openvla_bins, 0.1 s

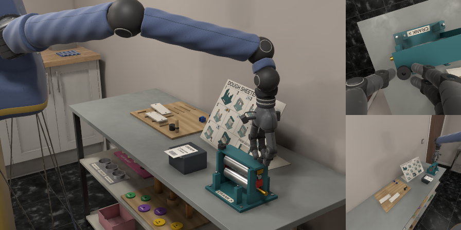R 299 136 1458, 3 94 34, -22 -33 92, 31, tips 0 -27 177, 15 26 178, -15 26 178. Base. Camera 812, -3 -94 -34

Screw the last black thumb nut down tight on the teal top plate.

128 128 128 127 94 116 51 128 128 128 128 128 128 128 128 128 128 128 128
